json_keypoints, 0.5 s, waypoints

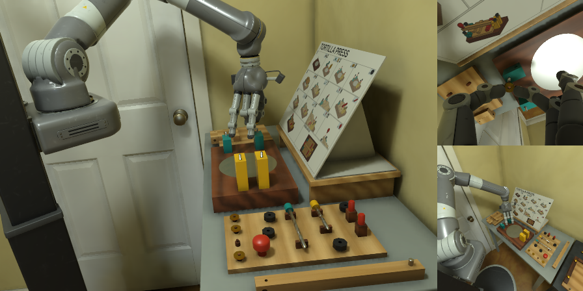R 558 -136 128, 0 0 -100, -90 -44 0, 14, tips 0 -21 158, 30 100 174, 0 16 160, -30 101 173. Base. Camera -100 -926 461, 51 78 -36, 81 -58 -11
{"arm": {"points": [558.7, -136.2, 247.7, 573.5, -128.9, 127.7, 543.1, -143.6, 127.8], "thumb": [0.0, -20.9, 158.1], "index": [30.3, 100.2, 173.8], "middle": [0.0, 16.1, 160.0], "ring": [-30.3, 101.0, 173.5]}, "base": [0.0, 0.0, 0.000]}

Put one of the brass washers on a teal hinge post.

{"arm": {"points": [561.6, -140.2, 237.8, 570.2, -135.9, 117.8, 552.2, -144.6, 117.8], "thumb": [0.0, -17.2, 156.2], "index": [30.3, 100.5, 173.7], "middle": [0.0, 11.1, 157.5], "ring": [-30.3, 101.6, 173.1]}}
